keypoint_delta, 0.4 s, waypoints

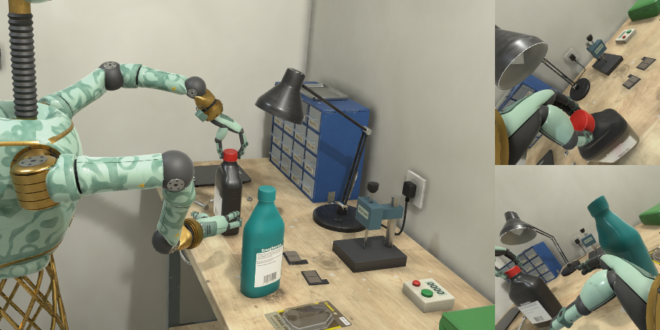R -41 579 1257, -1 18 98, 100 0 2, 81, tips 13 -11 103, 18 89 104, 3 89 105. L -18 501 1471, -1 100 -1, -96 -1 -29, 32, tips 12 -18 104, 18 -62 105, 3 -62 105. Camera 726, 2 34 94, 100 -6 0

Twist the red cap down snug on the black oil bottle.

R499500497501499501501499500t500501500i500500500m500500500 L504504498516500507487499499t503472490i500520494m500509497
